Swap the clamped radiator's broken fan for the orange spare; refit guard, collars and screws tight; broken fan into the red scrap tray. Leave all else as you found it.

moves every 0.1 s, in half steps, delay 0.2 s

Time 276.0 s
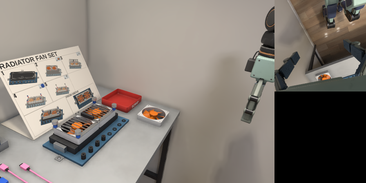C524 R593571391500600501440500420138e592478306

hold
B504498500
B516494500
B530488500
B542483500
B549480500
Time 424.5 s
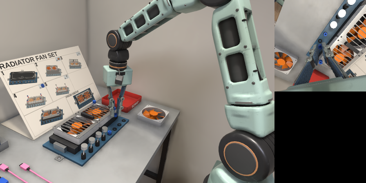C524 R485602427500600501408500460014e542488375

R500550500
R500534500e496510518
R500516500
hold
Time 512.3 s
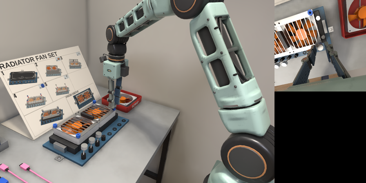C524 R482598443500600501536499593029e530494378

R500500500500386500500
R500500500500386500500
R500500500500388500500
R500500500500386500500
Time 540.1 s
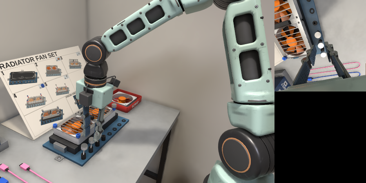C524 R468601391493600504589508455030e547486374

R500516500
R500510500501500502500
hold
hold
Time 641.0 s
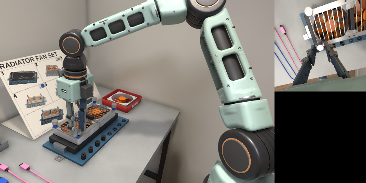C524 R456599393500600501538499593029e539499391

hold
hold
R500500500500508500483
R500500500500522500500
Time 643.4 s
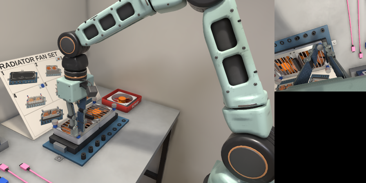C524 R456599393499600501443500418019e531490367

R500500500498612501500
R500500500500612500500
R500500500500612500500
R500500500500612500500
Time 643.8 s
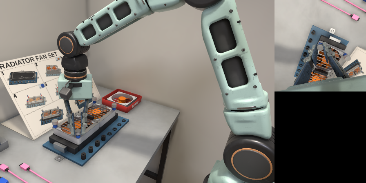C524 R456599393500600500401500490019e529489363

R500500500500614500500e496500489
R500500500500614500500
R500500500500612500500
R500500500500612500500
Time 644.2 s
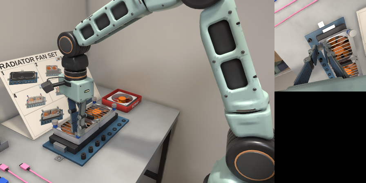C524 R456599393499600500428499569019e527489359

R500500500500612500500
R500500500500606500500
R500498500500566500500
R500498500500524500500
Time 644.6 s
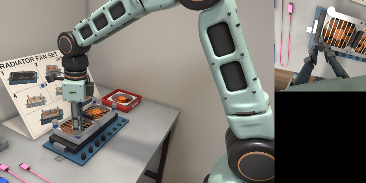C524 R456599393499600501504500600019e525489356

hold
hold
hold
hold
hold
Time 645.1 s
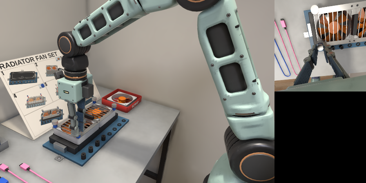C524 R456599393499600501533500594019e525489354

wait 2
R500496500500492500510
R500496500500480500500
R500498500500452500500
R500502500500426500500
R501500502500416500500
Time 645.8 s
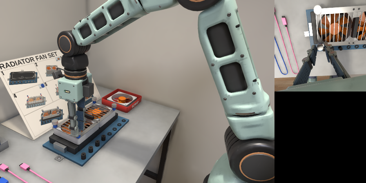C524 R456599393499600501521499598030e525489354

R500500500500412500500
R500500500500412500500
R500500500500420500500
R500500500500450500500
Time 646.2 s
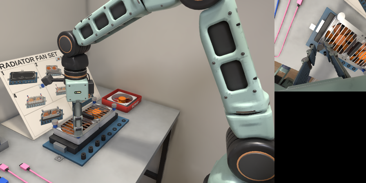C524 R456599393499600501457499590029e526489357

hold
R500500500500498500500
hold
hold
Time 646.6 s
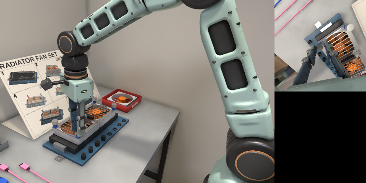C524 R456599393499600501432499574029e527489359

hold
hold
R500502500
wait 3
R499500498500508500480
R499500498500520500500
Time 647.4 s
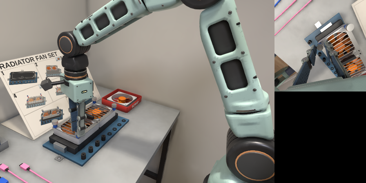C524 R456599393499600501432499574029e527489359

R500500500500548500500
R501500502500574500500
R500500500500586500500
R500500500500588500500
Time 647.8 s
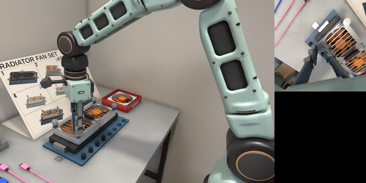C524 R456599393499600501454499589020e526489358

R500500500500590500500e497500493
R500500500500584500500
R500500500500552500500
R500500500500520500500
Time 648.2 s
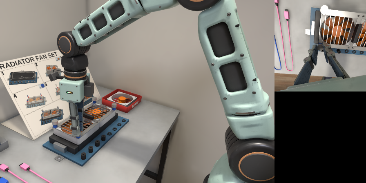C524 R456599393499600501518499598019e525489355

hold
hold
R502500499500502500521
hold
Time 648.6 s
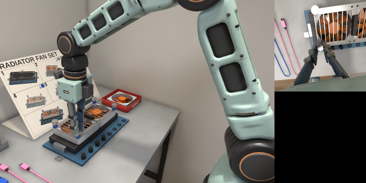C524 R456599393499600501532500595019e525489355

R500500500
hold
hold
hold
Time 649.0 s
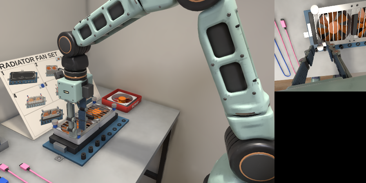C524 R456599393499600501533500594040e525489354

R500488500500496500500
R500464500500486500500
R507446502500472500500
R515440505500456500500
R529444508500436500500
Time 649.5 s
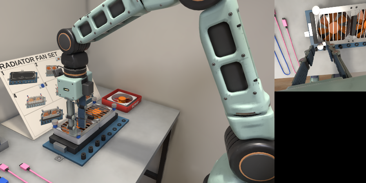C524 R456596393499600501528500596040e526489354

R545450511500418500500
R557458515499406498500
R564462517499398498500
R566464516499394498500
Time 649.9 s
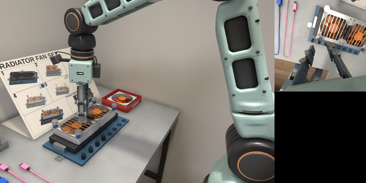C524 R462583394499600501482499598040e536484354

R566462516500394500500
R564462517500394500500
R564464517501394497500
R557468515501406497500
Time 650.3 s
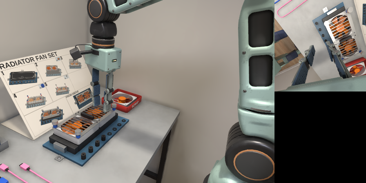C524 R477575398499600501418499557040e548480352

R545474511499426498500
R529484508499454498500
R512494504501480497500
hold
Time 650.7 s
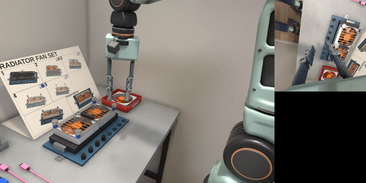C524 R489568401499600501400499490040e557479348

hold
hold
hold
hold
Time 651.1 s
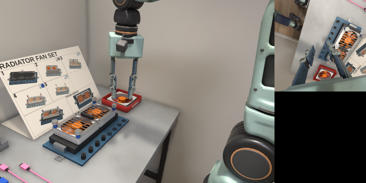C524 R491567401500600501402500481040e558478347

hold
hold
hold
hold
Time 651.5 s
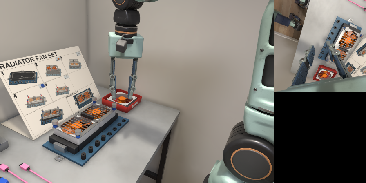C524 R491567401500600501402500481040e558478347

hold
hold
hold
hold
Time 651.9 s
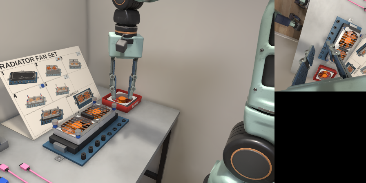C524 R491567401500600501402500482040e558478347

done
